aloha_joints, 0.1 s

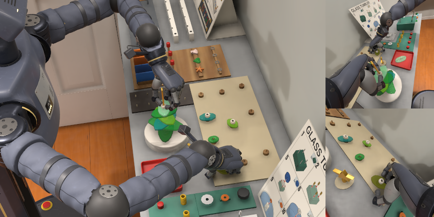R joints 91 46 -107 91 88 -35 20, 605 -160 827, -8 15 -98, 87 50 0, 30, tips 16 16 107, 16 78 107, 6 43 74, -10 40 66, -21 39 60. L joints 84 40 -79 116 81 -57 42, 454 -3 948, -22 -26 -94, -74 67 0, 4, tips 18 -33 106, 18 -60 108, 7 -44 67, -10 -42 60, -22 -41 54. Torso joints 604. Camera 459 -1107 2012, -1 72 -69, 99 -7 -8
[1.470, 0.691, -1.381, 2.025, 1.422, -1.003, 0.738, 0.05, 0.018, -0.033, 0.106, 0.018, -0.060, 0.108, 0.007, -0.044, 0.067, -0.010, -0.042, 0.060, -0.022, -0.041, 0.054, 1.594, 0.807, -1.874, 1.593, 1.542, -0.614, 0.346, 0.31, 0.016, 0.016, 0.107, 0.016, 0.078, 0.107, 0.006, 0.043, 0.074, -0.010, 0.040, 0.066, -0.021, 0.039, 0.060, 0.604]

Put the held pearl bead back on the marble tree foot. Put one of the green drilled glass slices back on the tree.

[1.469, 0.691, -1.382, 2.026, 1.419, -1.002, 0.739, 0.02, 0.018, -0.033, 0.105, 0.019, -0.057, 0.107, 0.007, -0.044, 0.068, -0.010, -0.042, 0.060, -0.021, -0.041, 0.054, 1.593, 0.807, -1.874, 1.592, 1.541, -0.613, 0.346, 0.31, 0.015, 0.016, 0.107, 0.016, 0.078, 0.107, 0.006, 0.044, 0.074, -0.010, 0.040, 0.066, -0.021, 0.039, 0.059, 0.603]
